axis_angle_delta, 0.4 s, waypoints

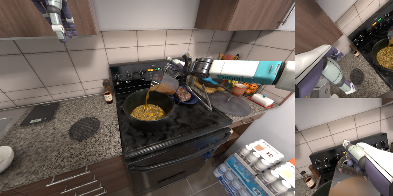R 650 -306 1240, 49 69 -53, 86 -47 19, 0, tips 54 100 78, 21 35 72, 5 27 57, -11 25 49, -27 35 66. L 516 81 1445, 0 0 -100, -100 0 0, 93, tips 15 10 122, 21 -103 119, 4 -105 123, -13 -106 119, -28 -102 98. Camera 115 -28 1476, 76 -25 -60, -31 -95 0

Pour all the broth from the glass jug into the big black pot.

right position: -0.1 1.2 -0.3; rotation: -0.96 0.28 -0.02 8.1; thumb: 0.0 0.0 0.0; index: 0.1 0.0 -0.6; middle: 0.0 0.3 -0.3; ring: 0.0 0.3 -0.2; little: 0.0 0.0 -0.3
left position: 0.0 0.0 0.0; rotation: -0.46 -0.67 0.58 0.1
